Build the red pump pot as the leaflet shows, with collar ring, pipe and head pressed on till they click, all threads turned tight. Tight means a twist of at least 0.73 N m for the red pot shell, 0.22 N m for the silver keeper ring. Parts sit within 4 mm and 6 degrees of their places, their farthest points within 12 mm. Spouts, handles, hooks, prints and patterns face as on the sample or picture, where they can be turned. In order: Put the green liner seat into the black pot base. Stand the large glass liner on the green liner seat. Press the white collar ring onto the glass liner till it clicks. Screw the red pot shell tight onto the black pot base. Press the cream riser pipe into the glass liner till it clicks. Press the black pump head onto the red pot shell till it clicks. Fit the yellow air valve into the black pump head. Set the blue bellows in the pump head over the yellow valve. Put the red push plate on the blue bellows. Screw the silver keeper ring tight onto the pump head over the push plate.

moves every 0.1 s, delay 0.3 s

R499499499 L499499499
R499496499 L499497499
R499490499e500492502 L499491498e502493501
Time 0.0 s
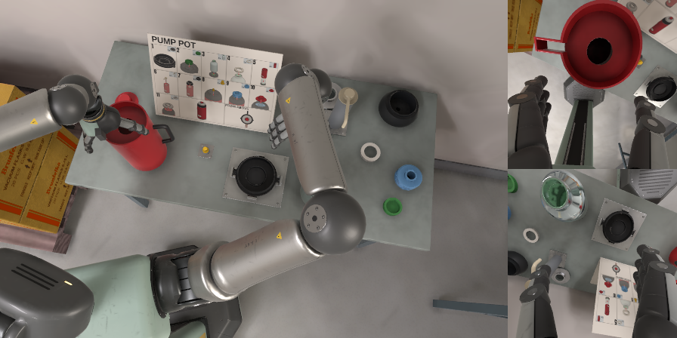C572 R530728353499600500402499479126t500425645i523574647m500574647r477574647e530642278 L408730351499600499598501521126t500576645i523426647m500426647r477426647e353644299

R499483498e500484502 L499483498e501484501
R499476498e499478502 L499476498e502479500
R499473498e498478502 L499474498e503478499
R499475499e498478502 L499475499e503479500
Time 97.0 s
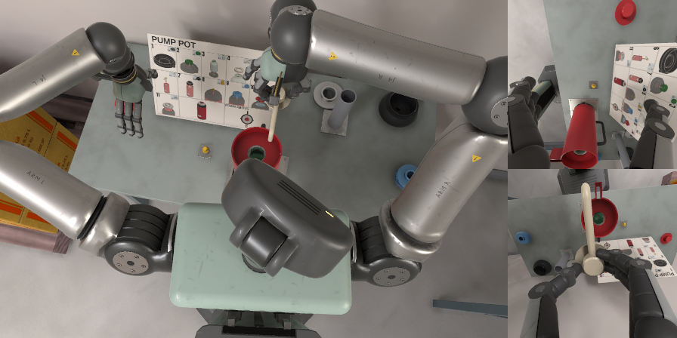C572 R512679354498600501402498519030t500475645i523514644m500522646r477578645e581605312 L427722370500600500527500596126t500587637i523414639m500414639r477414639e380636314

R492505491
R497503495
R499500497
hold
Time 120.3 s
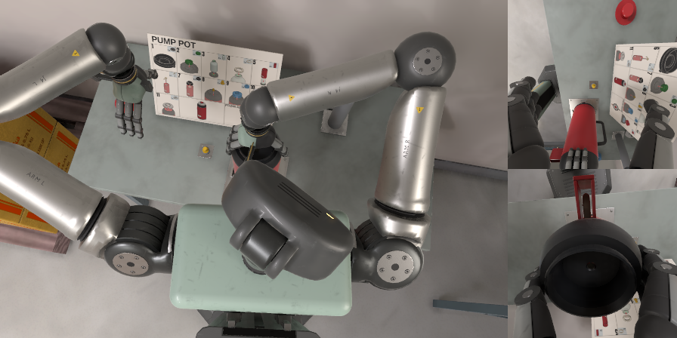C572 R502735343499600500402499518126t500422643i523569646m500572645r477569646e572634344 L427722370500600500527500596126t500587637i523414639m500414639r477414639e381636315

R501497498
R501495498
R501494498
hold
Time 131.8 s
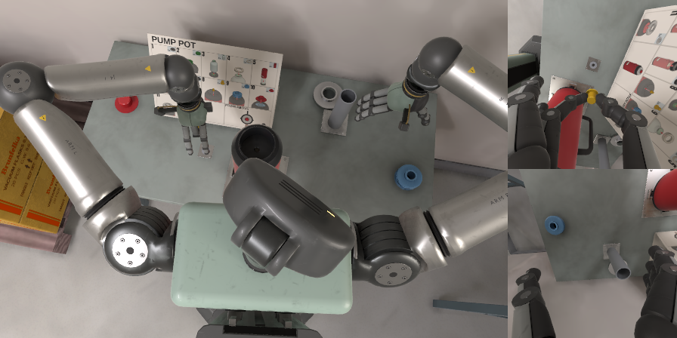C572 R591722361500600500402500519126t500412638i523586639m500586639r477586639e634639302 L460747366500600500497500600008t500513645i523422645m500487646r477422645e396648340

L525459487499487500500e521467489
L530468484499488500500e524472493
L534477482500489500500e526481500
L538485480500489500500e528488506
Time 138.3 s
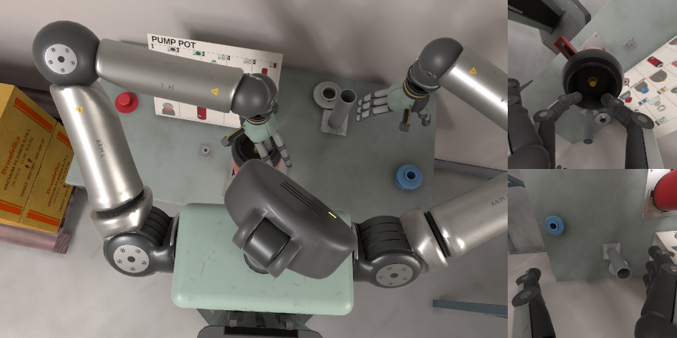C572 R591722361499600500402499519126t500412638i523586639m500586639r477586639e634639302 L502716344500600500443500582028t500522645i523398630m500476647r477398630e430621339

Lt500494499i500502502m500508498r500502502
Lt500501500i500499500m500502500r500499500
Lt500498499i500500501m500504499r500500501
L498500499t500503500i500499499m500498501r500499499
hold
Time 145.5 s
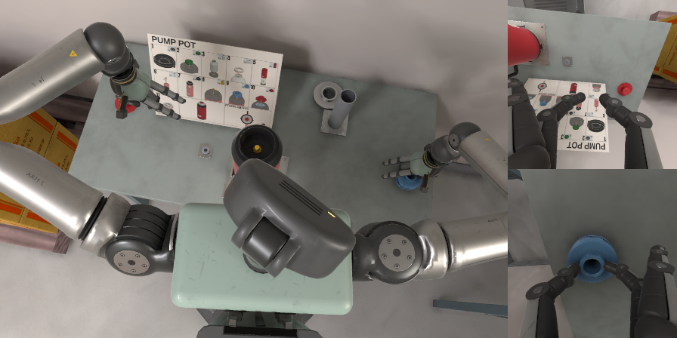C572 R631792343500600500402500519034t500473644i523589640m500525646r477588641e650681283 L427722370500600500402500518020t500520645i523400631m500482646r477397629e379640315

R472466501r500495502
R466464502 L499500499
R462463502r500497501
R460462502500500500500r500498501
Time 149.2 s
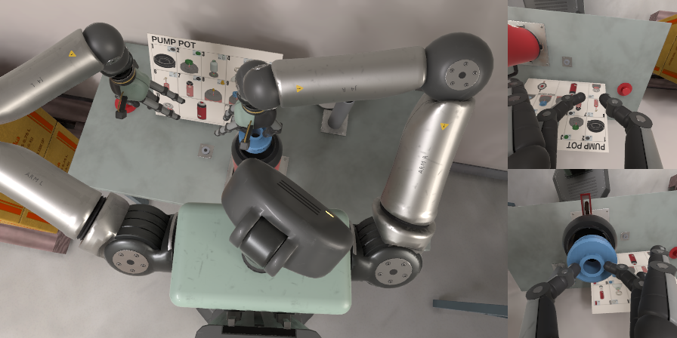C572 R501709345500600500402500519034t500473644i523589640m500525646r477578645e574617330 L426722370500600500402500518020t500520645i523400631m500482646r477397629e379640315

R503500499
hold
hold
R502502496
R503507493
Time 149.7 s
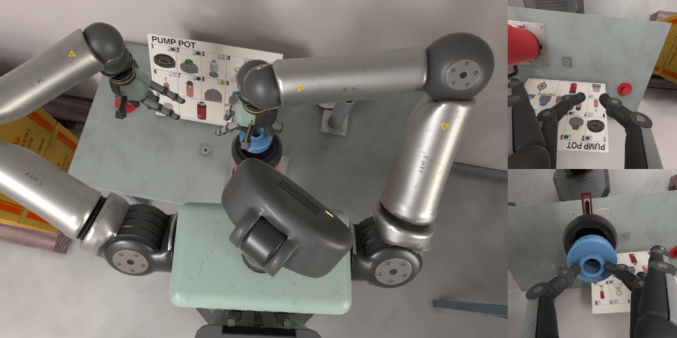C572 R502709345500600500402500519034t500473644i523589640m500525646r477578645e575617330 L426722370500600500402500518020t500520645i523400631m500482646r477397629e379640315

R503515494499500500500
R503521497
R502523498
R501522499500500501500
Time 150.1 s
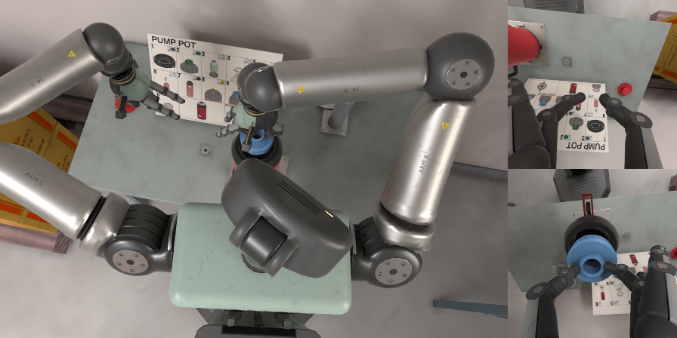C572 R502711344500600500402500519034t500473644i523589640m500525646r477578645e575618331 L426722370500600500402500518020t500520645i523400631m500482646r477397629e379640315

R501517499e497507507
R502512498
R501509498
R501508499
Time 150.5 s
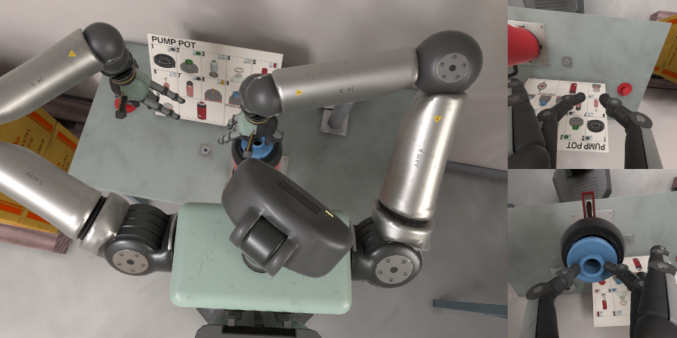C572 R502720343500600499402500519034t500473644i523589640m500525646r477578645e574623335 L426722370500600500402500518020t500520645i523400631m500482646r477397629e379640315

hold
hold
R501500499
hold
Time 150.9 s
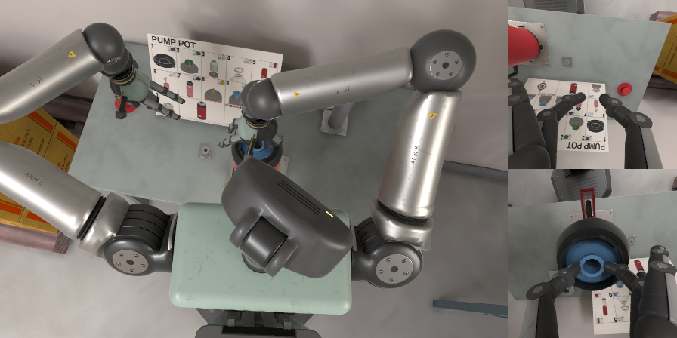C572 R503725343499600499402500519034t500473644i523589640m500525646r477578645e573625337 L426722370500600500402500518020t500520645i523400631m500482646r477397629e379639315

Rt500505499m500491497
Rt500502500m500497499
Rt500499500m500501500
hold
Rt500499500
Rt500499500m500501500
Rt500496500m500503500
Rt500494500i500504497m500506500r500508496
Rt500493500i500507495m500507500r500515491
Rt500493500i500507494m500507500r500516490
Ri500507494m500506501r500515490
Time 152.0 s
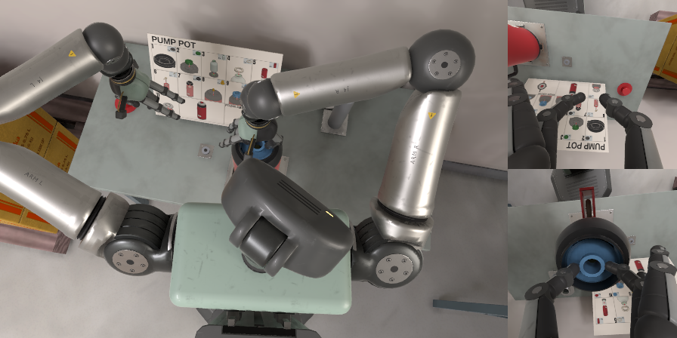C572 R503725343499600499402500519039t500471644i523589640m500527646r477578645e573625337 L426722370500600500402500518020t500520645i523400631m500482646r477397629e379639315

R501497499t500497501r500511492
R501493499t500499501i500508493m500503501r500508494
R501489499t500502500m500496500r500503497
R501486498t500507499i500504496m500488498r500497503
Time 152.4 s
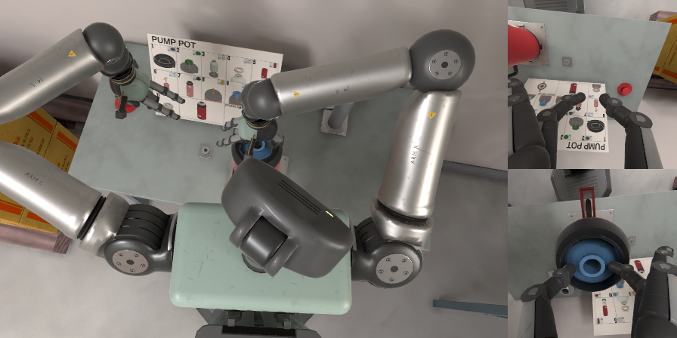C572 R503725343499600499402500519049t500465644i523594636m500532646r477595635e573625337 L426722370500600500402500518020t500520645i523400631m500482646r477397629e379639315

R501484498t500510498i500499501m500485497r500494505
R501483499t500499500i500505495m500502500r500502498
R501485499i500508493
R501490499t500495501i500507494
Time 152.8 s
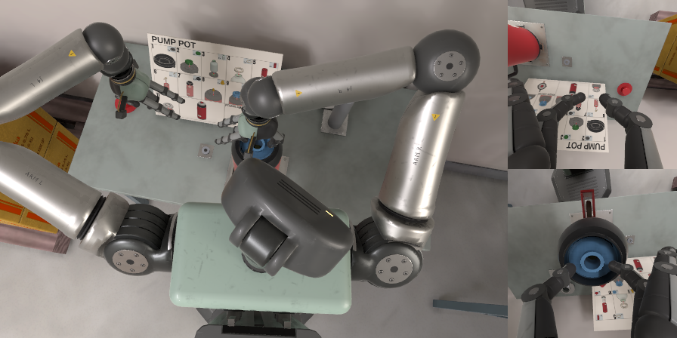C572 R503721343499600499402500519046t500466645i523598634m500530646r477601631e574623336 L426722370500600500402500518020t500520645i523400631m500482646r477397629e379639315

Ri500504496m500504501
hold
hold
R501499498
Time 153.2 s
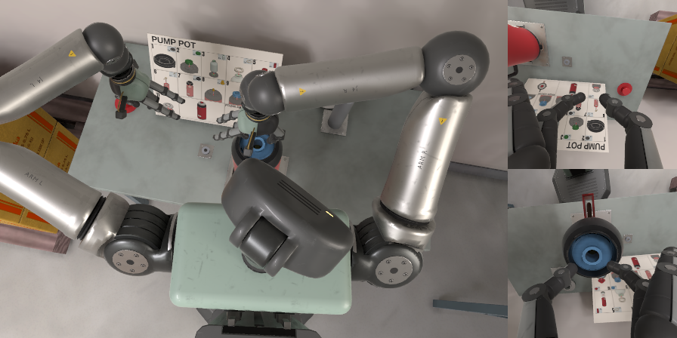C572 R503715343499600499402500519046t500467645i523601631m500531646r477602630e575621333 L426722370500600500402500518020t500520645i523400631m500482646r477397629e379639315

hold
Lt500508503i500501500m500492503r500504504
Lt500526506i500510507m500474505r500513510
Lt500544503i500518512m500467504r500521514
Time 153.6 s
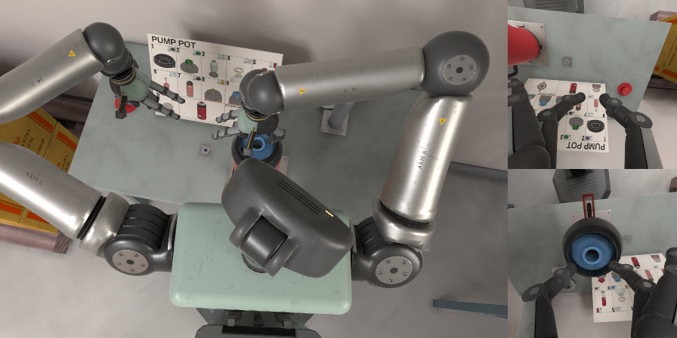C572 R503715343499600499402500519049t500466645i523602629m500532647r477603629e575620333 L426722370500600500402500518020t500520645i523400631m500482646r477397629e379639315

Lt500547497i500516509m500457498r500520512
Lt500535494i500514506m500472497r500516508
Lt500519496m500481496r500511505
Lt500509497m500489497r500506503
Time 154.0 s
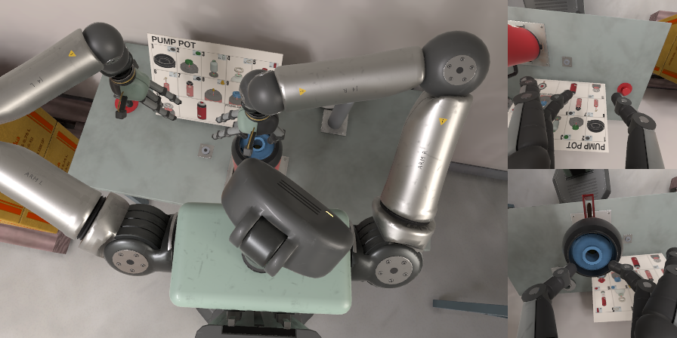C572 R503715343499600499402500519049t500466645i523602629m500532647r477603629e575620333 L426722370500600500402500518075t500548651i523416643m500455652r477412640e379639315

Lt500505499
R502500499 L501500499t500501499i500501500m500499499r500503501
R506499500 L499503501t500496499i500505500m500505499r500506500
R512499501 L495507504t500492499i500508500m500509499r500509500
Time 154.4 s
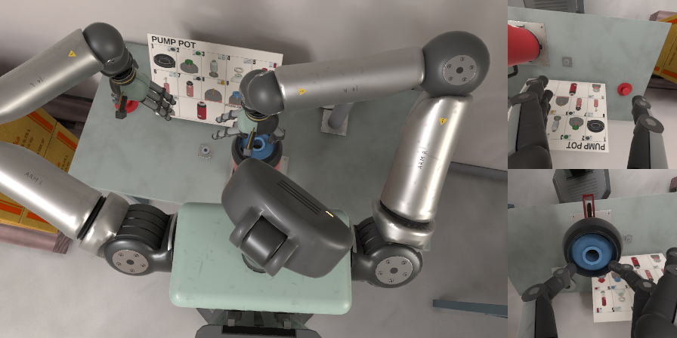C572 R503715343499600499402500519049t500466645i523602629m500532647r477603629e575620333 L426722370500600500402500518126t500573646i523427647m500429648r477425646e379639315

R522498503e517499494 L490513509t500490499i500510500m500510500r500510500
R531499504e525499491 L486520514t500491499i500510499m500510499r500510499
R541500506 L481527519t500492500i500510500m500510500r500510500
R548501508 L477533522t500493500i500510500m500511500r500510500
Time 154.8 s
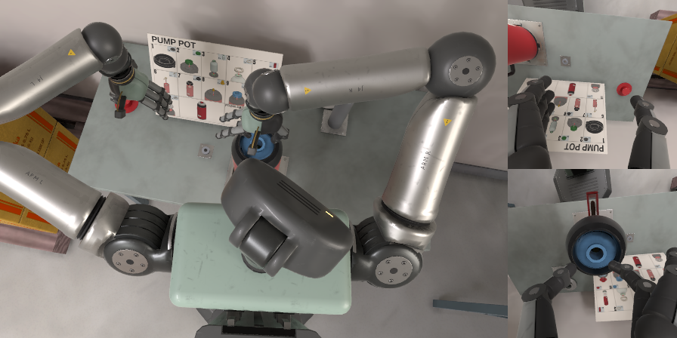C572 R506715344499600499402500519049t500466645i523602629m500532647r477603629e578621333 L425725371501600500402501519116t500569646i523433647m500435647r477433647e378640315

R553502509 L475537525t500494500i500511500m500511500r500511500e503513514
R555503509500500499500 L473537526t500493500i500511500m500511500r500511500e503517516
R555503509 L472537527t500493499i500511500m500511500r500511500e502525518
R555503509 L472538527t500492499i500511500m500505500r500511500e502528518
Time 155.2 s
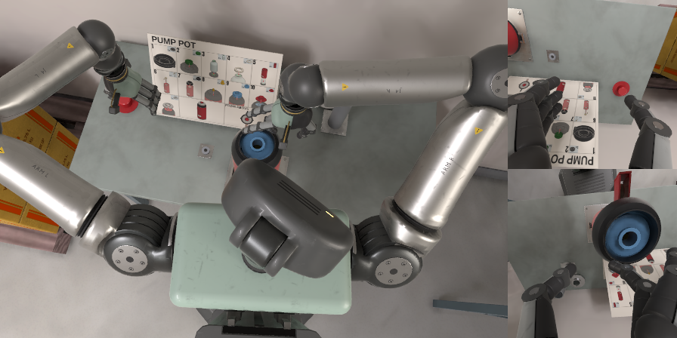C572 R524715348499600499402499519049t500466645i523602629m500532647r477603629e593622328 L415738380501600499402501518094t500559646i523446647m500448647r477446647e378646319

R555504509 L473537527t500491500i500504500m500505500r500505500e505530520
R555505510501500499500 L473537528501500501500t500490500i500505500m500505500r500505500e508530521
R556505510 L473537529t500490500i500504500r500503500e511531522
R556505509 L473536529t500501500i500501500m500501500r500501500e515533524
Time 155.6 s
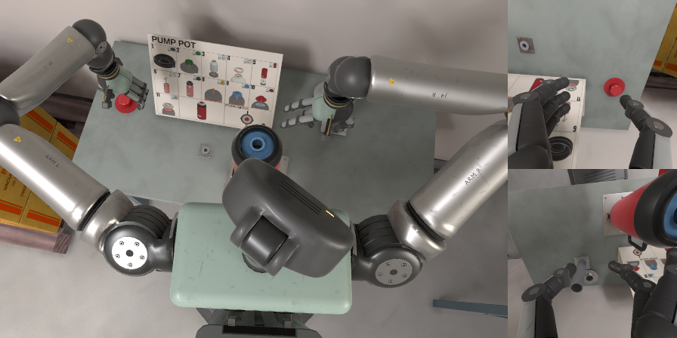C572 R548717352499600499402499519049t500466645i523602629m500532647r477603629e611626320 L403755392501600499402501518076t500552645i523459647m500458647r477459647e379655326

R553505509 L475536527t500498500i500504500m500503500r500504500e518531524
R549505509 L478536525i500501500m500501500r500501500e523530525
R542504507 L483532520t500496500r500501500e523529522
R534503505 L488526513t500495500e519527517
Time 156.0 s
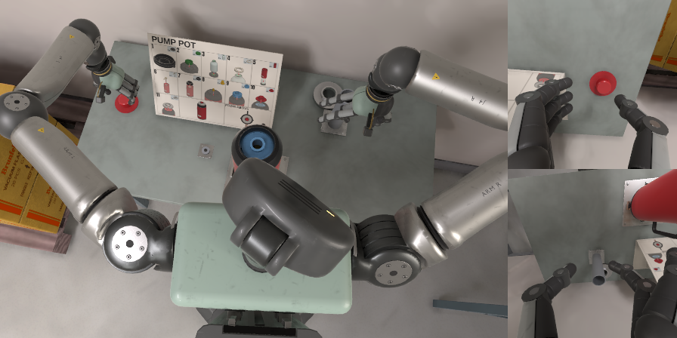C572 R569719357499600500402499519049t500466645i523602629m500532647r477603629e626633310 L392769403500600499402500519064t500544645i523462647m500462647r477462647e383669336

R524501503 L494518507t500495500e514519511
R515500501 L497513502i500502500m500502500r500502500
R507500500 L499506499t500499500i500500499m500500501r500500499
Lt500499500m500499500
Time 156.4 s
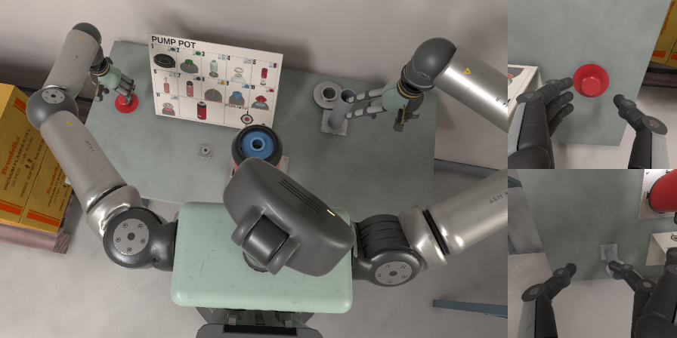C572 R589721361499600500402499519049t500466645i523602629m500532647r477603629e633639303 L383785413500600499402500518061t500541645i523463647m500463647r477463647e392681344

Li500499500m500499500r500499500
hold
hold
hold
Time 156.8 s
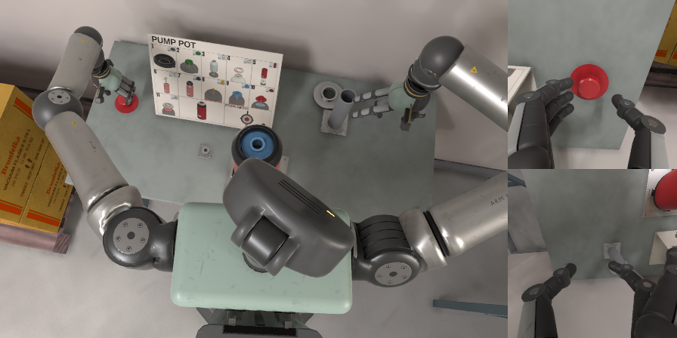C572 R592722362500600500402500519049t500466645i523602629m500532647r477603629e634640302 L383788413500600500402500519059t500539645i523463646m500463647r477463646e394684345

R499499498 L501498499
R498499498 L502498499
R499499499
hold
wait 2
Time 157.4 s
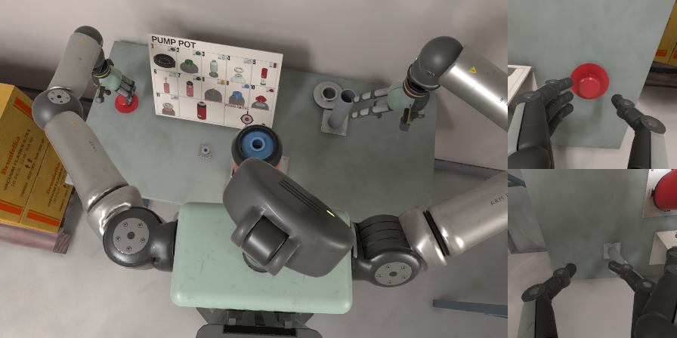C572 R591722361500600500402500519049t500466645i523602629m500532647r477603629e634640302 L383787413500600500402500519059t500539645i523463647m500463647r477463647e394683345

L502502499
L503506499500500499500
L503512498500500498500
L503517498500500498500
L502518498
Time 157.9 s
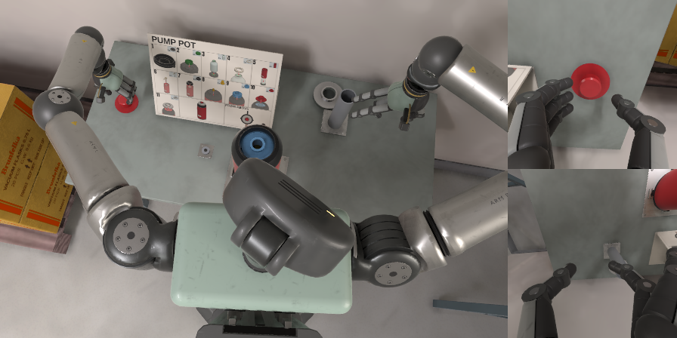C572 R591722362500600500402500519049t500466645i523602629m500532647r477603629e634640302 L384788413500600500402500519059t500539645i523463647m500463647r477463647e394684346

L501516499
L500512499500500500500
L501508499
L501503499
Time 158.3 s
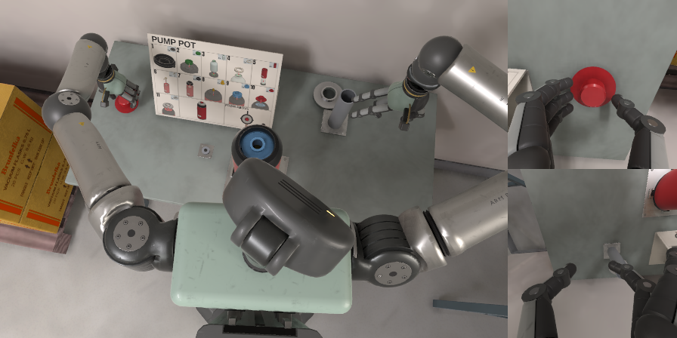C572 R591722362500600500402500519049t500466645i523602629m500532647r477603629e634640302 L385796413502600500402502518059t500539645i523463647m500463647r477463647e396688347

hold
L500499498
hold
Lt500498500i500502500m500502500r500502500
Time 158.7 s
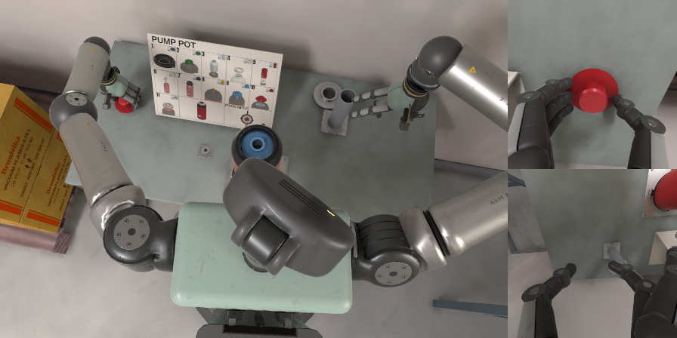C572 R591722362500600500402500519049t500466645i523602629m500532647r477603629e634640302 L385799413503600500402503518059t500539645i523463647m500463647r477463647e398692348

Lt500495500i500505500m500505500r500505500
Lt500491500i500509500m500509500r500508500
Lt500489500i500511500m500511500r500511500
Lt500488500i500512500m500512500r500512500
Lt500487500i500512500m500512500r500512500
Lt500493498i500501499m500504499r500501499
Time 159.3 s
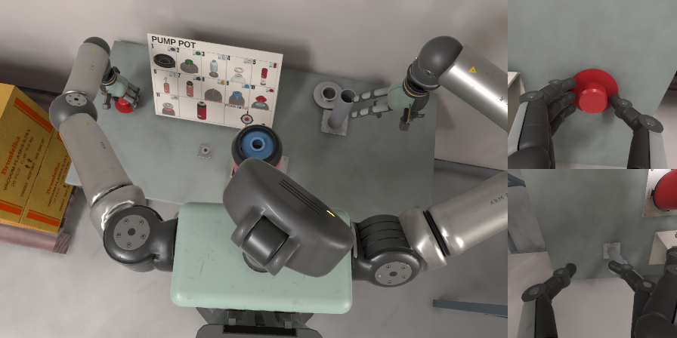C572 R591722362500600500402500519049t500466645i523602629m500532647r477603629e634640302 L385799413503600500402503518048t500534645i523469647m500469647r477468647e398692348

Lt500486495i500502498m500509497r500502498
Lt500480491i500504497m500514495r500504497
Lt500482493
Lt500480493i500508498m500522494r500508498
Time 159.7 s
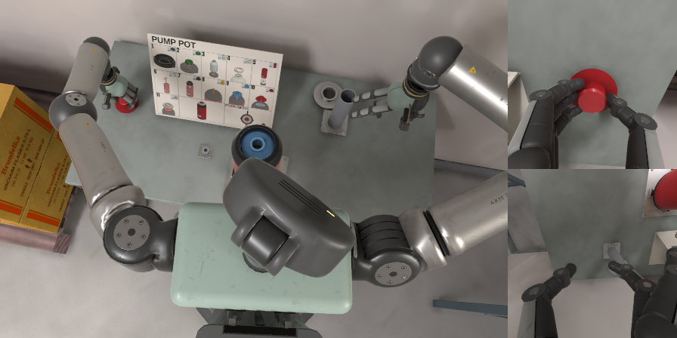C572 R591722362500600500402500519049t500466645i523602629m500532647r477603629e634640302 L385799413503600500402503518040t500528646i523478646m500471648r477478646e398692348

Lm500523494
Lt500482494
L500498499i500506499
L500495499
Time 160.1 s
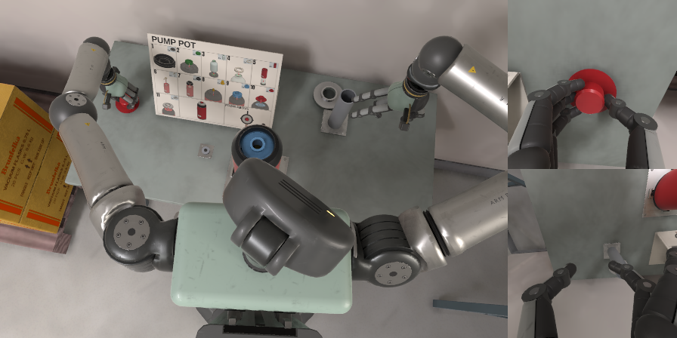C572 R591722362500600500402500519049t500466645i523602629m500532647r477603629e634640302 L385799413503600500402503518038t500525644i523480645m500469647r477479645e398692348

L500489498
L502481497
L505474495
L512468490
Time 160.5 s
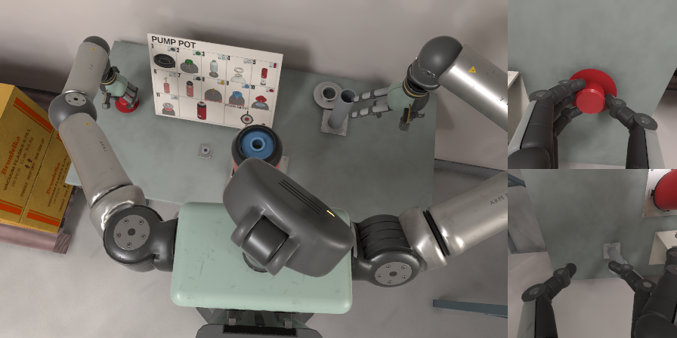C572 R591722362500600500402500519049t500466645i523602629m500532647r477603629e634640302 L385798413503600500402503519038t500525644i523481645m500470647r477480645e398691348

L517463485
L523460480e479472483
L527459477e481475482
L529460476e484481483
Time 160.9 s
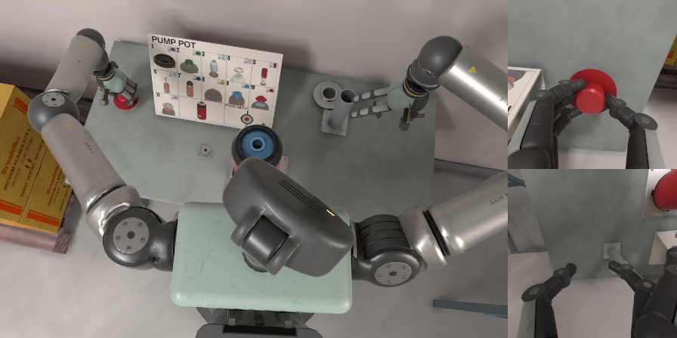C572 R591722362500600500402500519049t500466645i523602629m500532647r477603629e634640302 L388786411502600500402502519038t500525644i523481645m500470647r477480645e391684344

L530462476e488485486
L531464475e492480488
L532465474e495477490
L533464473e498476492
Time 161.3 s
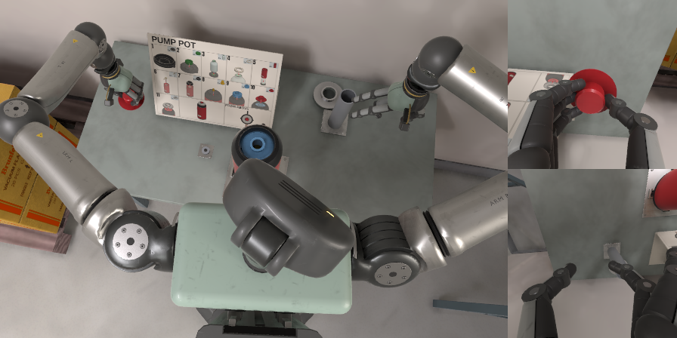C572 R591721362500600500402500519049t500466645i523602629m500532647r477603629e634640302 L400769401502600500402502519038t500525644i523481645m500470647r477480645e382673335

L533465473e500476493
L534467473e503475495
L535467474499500499500e505476497
L536468474e508474498
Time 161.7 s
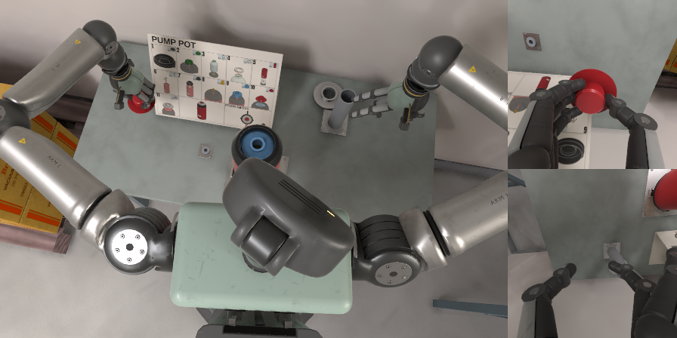C572 R591722362500600500402500519049t500466645i523602629m500532647r477603629e634640302 L414754391502600500402502519038t500525644i523481645m500470647r477480645e378664329

L536471474e510475499
L538471474e513472500
L539472475e515473502
L540473475e517476504
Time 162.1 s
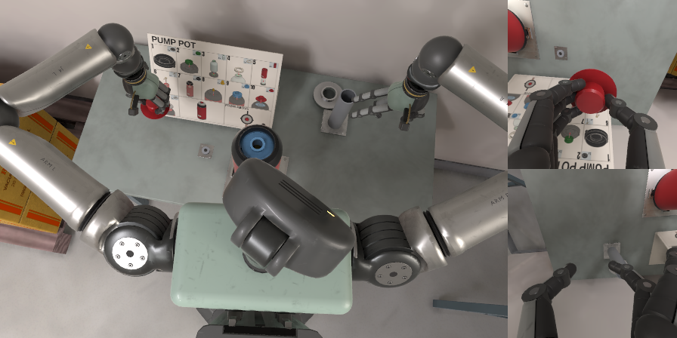C572 R591722362500600500402500519049t500466645i523602629m500532647r477603629e634640302 L429740380502600500402502518038t500525644i523481645m500470647r477480645e380653326

L541475475e521473504
L542477476e524473505
L543478476e525477507
L544480477e526481509
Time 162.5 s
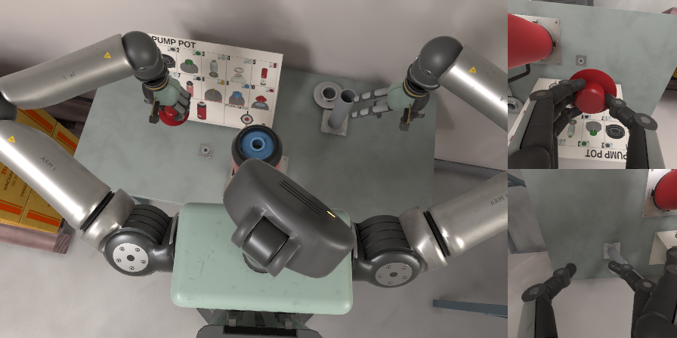C572 R591722362500600500402500519049t500466645i523602629m500532647r477603629e634640302 L446728369502600500402502518038t500525644i523481645m500470647r477480645e385642326

L544482478e528483510
L545483478e531484511
L546484478499500499500e534484510
L546486478
